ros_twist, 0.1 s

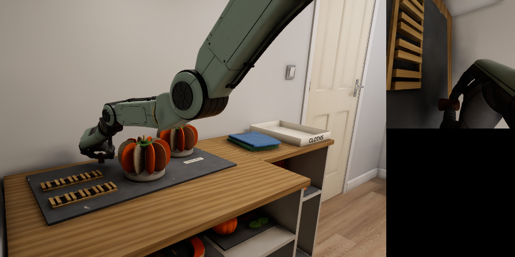R 831 93 40, 43 -43 -79, 70 71 0, 4, tips 22 39 128, 24 71 130, 8 53 78, -14 50 70. Base. Camera -109 386 386, 77 -59 -24, -60 -80 2

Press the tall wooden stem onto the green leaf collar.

twist: {linear: {x: -0.034, y: -0.026, z: 0.168}, angular: {x: -0.07, y: -0.01, z: 0.00}}
gripper: {position: 0.000}
thumb: {thumb_x: 0.000, thumb_y: 0.000, thumb_z: 0.000}
index: {index_x: 0.000, index_y: 0.000, index_z: 0.000}
middle: {middle_x: 0.000, middle_y: 0.000, middle_z: 0.000}
ring: {ring_x: 0.000, ring_y: 0.000, ring_z: 0.000}
cmd_vel: {linear: {x: 0.000, y: 0.000}, angular: {z: 0.00}}
